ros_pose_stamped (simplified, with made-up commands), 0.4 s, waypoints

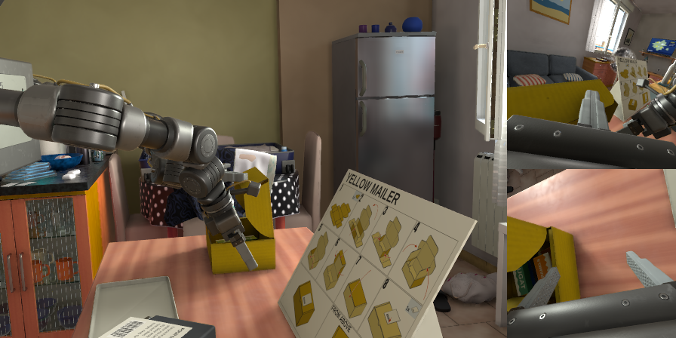R 664 -182 73, 42 25 -88, 14 -97 -21, 110. L 672 -33 212, 79 -61 -1, -61 -79 0, 0. Base. Camera 599 -1280 420, 8 99 -15, 100 -9 -4
right_pose: {position: {x: 0.6639, y: -0.1821, z: 0.0728}, orientation: {x: -0.967, y: -0.043, z: -0.220, w: 0.118}}
right_gripper: {position: 0.1100}
left_pose: {position: {x: 0.6716, y: -0.0332, z: 0.2121}, orientation: {x: 0.672, y: -0.230, z: 0.665, w: 0.229}}
left_gripper: {position: 0.0000}
base: {forward: 0.0000, left: 0.0000, turn_left: 0.000}

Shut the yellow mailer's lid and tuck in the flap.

right_pose: {position: {x: 0.6637, y: -0.1844, z: 0.0560}, orientation: {x: -0.971, y: -0.058, z: -0.213, w: 0.093}}
left_pose: {position: {x: 0.6740, y: -0.0341, z: 0.2070}, orientation: {x: 0.679, y: -0.233, z: 0.658, w: 0.227}}
left_gripper: {position: 0.0003}
base: {forward: -0.0001, left: 0.0000, turn_left: 0.001}
